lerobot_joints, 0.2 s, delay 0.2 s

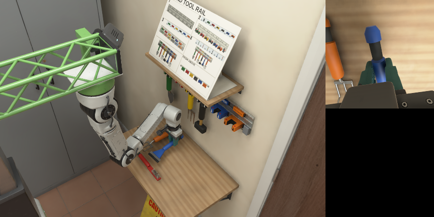R joints -10 6 -10 99 0 -103 12, 740 68 75, 4 0 -100, 13 -99 0, 23. Torso joints 595. Base. Camera 54 -841 1375, 41 61 -68, 83 -56 0
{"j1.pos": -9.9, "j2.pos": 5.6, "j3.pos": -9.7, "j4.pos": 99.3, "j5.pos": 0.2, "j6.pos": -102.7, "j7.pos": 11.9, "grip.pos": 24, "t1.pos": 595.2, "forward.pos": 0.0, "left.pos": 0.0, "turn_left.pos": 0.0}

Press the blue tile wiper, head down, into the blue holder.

{"j1.pos": -8.2, "j2.pos": -4.8, "j3.pos": -8.2, "j4.pos": 120.2, "j5.pos": -5.3, "j6.pos": -97.5, "j7.pos": 8.5, "grip.pos": 0, "t1.pos": 595.2, "forward.pos": 0.0, "left.pos": 0.0, "turn_left.pos": 0.0}
